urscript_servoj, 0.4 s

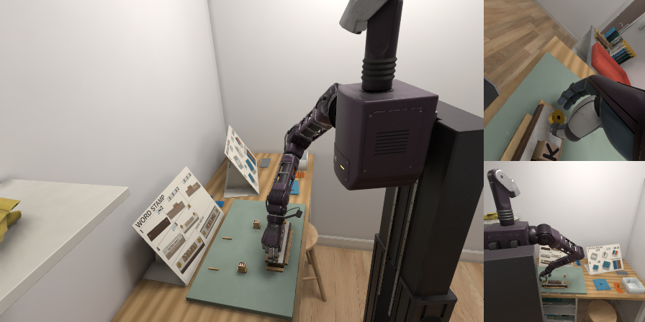R joints 22 53 -80 103 42 -22 -10, 289 -119 74, 0 0 -100, 38 93 0, 30, tips 12 18 104, 20 60 105, 6 60 105, -9 34 55, -18 33 50. Torso joints 888. Base. Camera 324 617 835, 6 -89 -45, -99 -1 -11
servoj([0.3868, 0.9256, -1.4028, 1.8052, 0.7350, -0.3865, -0.1782])
rq_move(161)
set_thumb([0.012, 0.018, 0.104])
set_index([0.020, 0.060, 0.105])
set_middle([0.006, 0.060, 0.105])
set_ring([-0.009, 0.034, 0.055])
set_little([-0.018, 0.033, 0.050])
set_torso([0.888])
set_base([0.000, 0.000, 0.0000])

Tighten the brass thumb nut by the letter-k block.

servoj([0.8027, 0.8295, -1.8109, 1.6256, 1.7237, -0.5296, -1.3938])
set_index([0.021, 0.060, 0.105])
set_middle([0.005, 0.060, 0.105])
set_ring([-0.008, 0.034, 0.055])
set_little([-0.018, 0.033, 0.049])
set_base([0.000, 0.000, 0.0001])
